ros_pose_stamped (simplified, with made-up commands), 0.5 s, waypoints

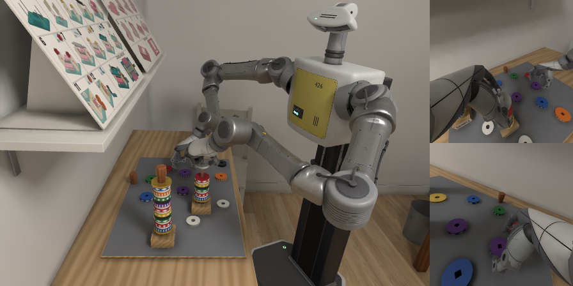R 531 -245 903, 7 33 -94, 95 -31 -4, 40, tips 13 12 129, 16 90 131, 7 47 80, -11 44 71. L 550 -1 1065, -25 -37 -90, -84 54 1, 25, tips 15 -21 122, 17 -76 123, 7 -48 70, -11 -45 62. Base. Camera 882 816 1569, -38 -82 -44, -92 40 5
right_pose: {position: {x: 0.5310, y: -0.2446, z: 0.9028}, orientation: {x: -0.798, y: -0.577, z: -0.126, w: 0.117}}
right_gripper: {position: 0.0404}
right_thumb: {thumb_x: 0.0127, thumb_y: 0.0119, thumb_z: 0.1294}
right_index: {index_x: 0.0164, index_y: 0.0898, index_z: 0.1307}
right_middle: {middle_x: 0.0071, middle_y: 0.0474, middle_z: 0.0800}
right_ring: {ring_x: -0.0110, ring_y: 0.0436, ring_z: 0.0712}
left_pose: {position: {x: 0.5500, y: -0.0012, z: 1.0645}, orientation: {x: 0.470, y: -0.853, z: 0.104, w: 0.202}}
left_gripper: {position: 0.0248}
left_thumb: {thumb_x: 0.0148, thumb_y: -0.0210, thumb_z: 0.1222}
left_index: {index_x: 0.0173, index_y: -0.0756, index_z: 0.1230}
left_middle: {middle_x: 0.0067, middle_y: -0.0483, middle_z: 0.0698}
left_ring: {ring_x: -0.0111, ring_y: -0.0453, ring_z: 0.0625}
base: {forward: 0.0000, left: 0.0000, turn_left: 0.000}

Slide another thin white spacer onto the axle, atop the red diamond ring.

right_thumb: {thumb_x: 0.0124, thumb_y: 0.0119, thumb_z: 0.1293}
right_middle: {middle_x: 0.0071, middle_y: 0.0474, middle_z: 0.0801}
right_ring: {ring_x: -0.0110, ring_y: 0.0436, ring_z: 0.0704}
left_pose: {position: {x: 0.5496, y: -0.0005, z: 1.0223}, orientation: {x: 0.470, y: -0.853, z: 0.104, w: 0.202}}
left_gripper: {position: 0.0093}
left_thumb: {thumb_x: 0.0149, thumb_y: -0.0253, thumb_z: 0.1213}
left_index: {index_x: 0.0178, index_y: -0.0715, index_z: 0.1216}
left_middle: {middle_x: 0.0067, middle_y: -0.0483, middle_z: 0.0699}
left_ring: {ring_x: -0.0111, ring_y: -0.0458, ring_z: 0.0620}
base: {forward: 0.0001, left: 0.0000, turn_left: 0.000}
